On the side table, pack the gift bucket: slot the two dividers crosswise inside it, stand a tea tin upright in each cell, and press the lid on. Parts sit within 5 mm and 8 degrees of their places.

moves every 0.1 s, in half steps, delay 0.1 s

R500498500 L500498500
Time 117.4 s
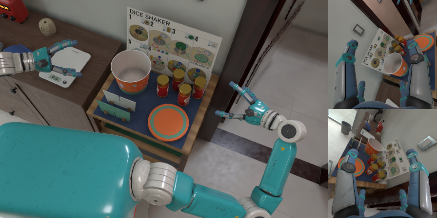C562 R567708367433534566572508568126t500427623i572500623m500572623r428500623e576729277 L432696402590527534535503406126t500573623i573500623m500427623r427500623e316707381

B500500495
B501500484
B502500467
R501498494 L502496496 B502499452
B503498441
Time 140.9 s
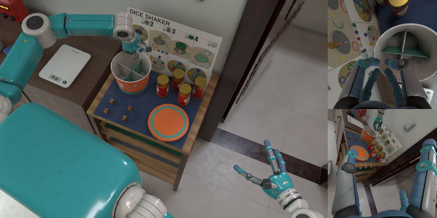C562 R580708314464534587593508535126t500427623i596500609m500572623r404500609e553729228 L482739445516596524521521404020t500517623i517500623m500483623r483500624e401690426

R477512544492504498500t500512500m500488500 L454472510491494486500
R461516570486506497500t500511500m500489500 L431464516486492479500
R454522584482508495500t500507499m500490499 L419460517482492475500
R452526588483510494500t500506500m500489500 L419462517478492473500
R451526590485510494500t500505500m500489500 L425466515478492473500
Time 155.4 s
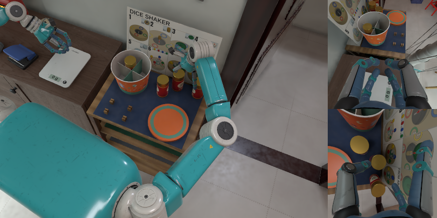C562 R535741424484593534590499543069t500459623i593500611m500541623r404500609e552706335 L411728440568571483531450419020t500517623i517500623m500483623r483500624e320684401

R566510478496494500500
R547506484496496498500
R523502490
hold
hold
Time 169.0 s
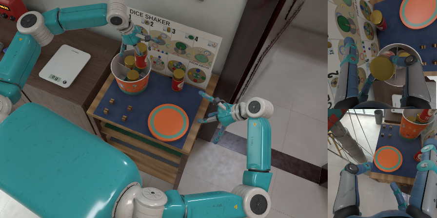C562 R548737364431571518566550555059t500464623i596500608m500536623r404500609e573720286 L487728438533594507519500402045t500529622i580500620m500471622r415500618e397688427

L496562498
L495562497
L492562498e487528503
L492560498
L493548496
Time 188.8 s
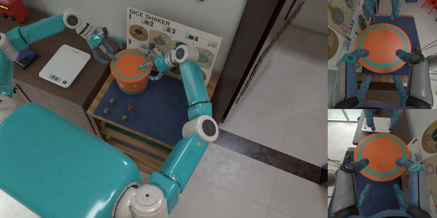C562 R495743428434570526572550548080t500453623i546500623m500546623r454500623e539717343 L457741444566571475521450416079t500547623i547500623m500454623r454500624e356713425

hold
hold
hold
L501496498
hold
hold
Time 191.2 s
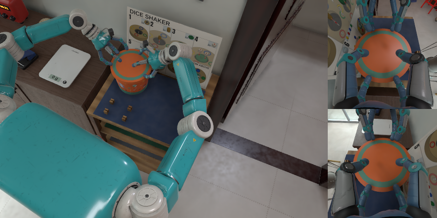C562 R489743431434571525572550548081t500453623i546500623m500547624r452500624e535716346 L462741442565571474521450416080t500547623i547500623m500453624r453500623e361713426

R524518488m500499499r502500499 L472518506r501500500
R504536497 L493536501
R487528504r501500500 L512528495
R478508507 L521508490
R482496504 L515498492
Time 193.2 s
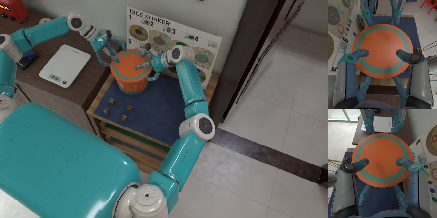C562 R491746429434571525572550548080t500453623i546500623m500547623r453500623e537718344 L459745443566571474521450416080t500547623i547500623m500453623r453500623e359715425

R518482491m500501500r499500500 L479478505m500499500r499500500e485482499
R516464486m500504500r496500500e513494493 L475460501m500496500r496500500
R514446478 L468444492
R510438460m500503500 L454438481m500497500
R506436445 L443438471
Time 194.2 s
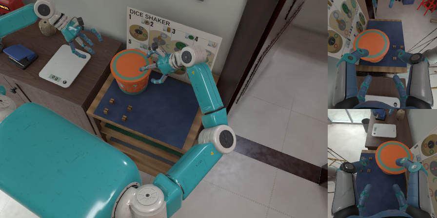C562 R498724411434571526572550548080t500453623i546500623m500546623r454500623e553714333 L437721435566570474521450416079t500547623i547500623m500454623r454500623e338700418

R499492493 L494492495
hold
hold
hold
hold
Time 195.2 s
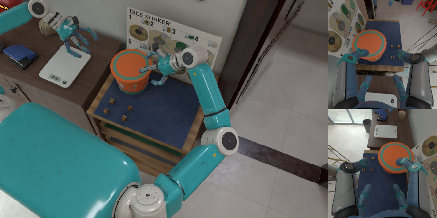C562 R498721408434571526572550548080t500453623i546500623m500546623r454500623e554713332 L435719434566570474520450416079t500547623i547500623m500454623r454500623e336699417

hold
hold
hold
hold
hold
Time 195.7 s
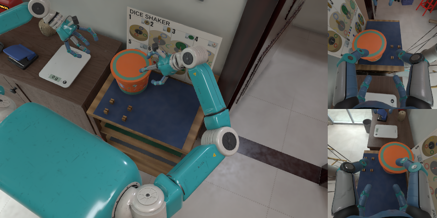C562 R498721408434571526572550548080t500453623i546500623m500546623r454500623e554713332 L435719434566570474520450416079t500547623i547500623m500454623r454500623e336699417

done
